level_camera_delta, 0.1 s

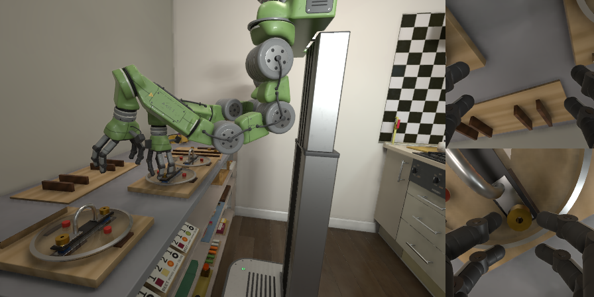R -230 274 772, 0 100 0, 71 0 -70, 32, tips 19 -24 146, 18 24 146, -18 23 147, -18 -24 146. L -321 194 642, -28 94 20, -57 0 -82, 96, tips 18 56 146, 18 -56 146, -18 -55 147, -18 56 147. Base. Camera 344, 1 22 98, 100 -3 0

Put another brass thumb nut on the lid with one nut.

R501470508500503500499t500499500i500500500m500500500r500500501 L500500500500500500501t500500500i500500500m500500500r500500500
